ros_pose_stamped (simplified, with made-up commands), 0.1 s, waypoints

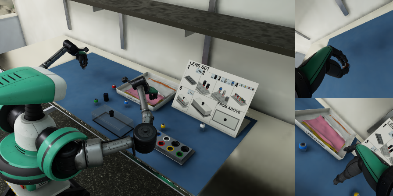R 636 -89 93, 4 5 -100, 98 18 4, 96, tips 15 -13 123, 24 106 124, 7 106 125, -10 40 66, -21 39 60. L 651 512 122, 4 3 -100, -88 -47 -5, 17, tips 15 -30 124, 23 -61 125, 6 -62 125, -10 -43 56, -22 -42 51. Base. Camera -244 -874 906, 62 55 -55, 66 -75 0
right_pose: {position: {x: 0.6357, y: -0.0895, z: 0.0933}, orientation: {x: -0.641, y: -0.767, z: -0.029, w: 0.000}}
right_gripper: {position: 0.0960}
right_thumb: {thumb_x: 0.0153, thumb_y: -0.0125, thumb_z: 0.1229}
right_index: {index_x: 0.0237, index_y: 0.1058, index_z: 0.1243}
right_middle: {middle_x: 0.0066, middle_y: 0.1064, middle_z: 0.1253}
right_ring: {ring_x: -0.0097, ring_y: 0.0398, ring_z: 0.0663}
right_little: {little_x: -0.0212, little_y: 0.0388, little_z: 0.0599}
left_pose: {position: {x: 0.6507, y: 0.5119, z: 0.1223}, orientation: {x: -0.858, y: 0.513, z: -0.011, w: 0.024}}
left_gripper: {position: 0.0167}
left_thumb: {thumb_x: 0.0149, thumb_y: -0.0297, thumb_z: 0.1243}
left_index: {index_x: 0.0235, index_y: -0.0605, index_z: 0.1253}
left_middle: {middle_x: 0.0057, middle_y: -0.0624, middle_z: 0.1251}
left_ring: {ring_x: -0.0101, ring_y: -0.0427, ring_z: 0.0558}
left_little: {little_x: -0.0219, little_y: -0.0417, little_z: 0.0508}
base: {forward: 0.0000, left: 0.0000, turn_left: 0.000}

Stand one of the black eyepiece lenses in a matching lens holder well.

right_pose: {position: {x: 0.6401, y: -0.0879, z: 0.0907}, orientation: {x: -0.641, y: -0.767, z: -0.027, w: 0.002}}
right_index: {index_x: 0.0238, index_y: 0.1060, index_z: 0.1243}
right_middle: {middle_x: 0.0060, middle_y: 0.1057, middle_z: 0.1254}
right_ring: {ring_x: -0.0098, ring_y: 0.0401, ring_z: 0.0663}
right_little: {little_x: -0.0210, little_y: 0.0388, little_z: 0.0595}
left_pose: {position: {x: 0.6554, y: 0.5128, z: 0.1186}, orientation: {x: -0.858, y: 0.513, z: -0.009, w: 0.017}}
left_gripper: {position: 0.0026}
left_thumb: {thumb_x: 0.0160, thumb_y: -0.0414, thumb_z: 0.1214}
left_index: {index_x: 0.0225, index_y: -0.0549, index_z: 0.1235}
left_middle: {middle_x: 0.0056, middle_y: -0.0575, middle_z: 0.1232}
left_ring: {ring_x: -0.0105, ring_y: -0.0424, ring_z: 0.0563}
left_little: {little_x: -0.0213, little_y: -0.0409, little_z: 0.0514}
base: {forward: -0.0041, left: -0.0012, turn_left: 0.000}
